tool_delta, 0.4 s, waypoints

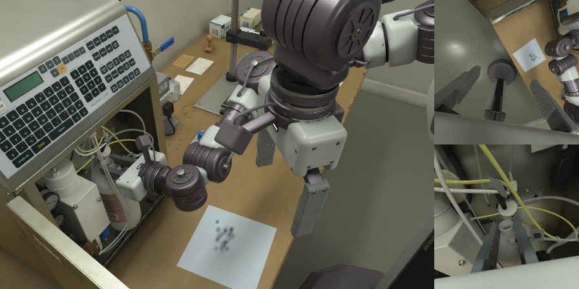R -249 595 549, -85 21 48, 49 0 87, 27. L 84 352 282, 0 100 0, -28 0 96, 104. Camera 817, 0 70 72, 100 -1 0

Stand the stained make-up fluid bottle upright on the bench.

R512503486500500491473 L501502500500500500500
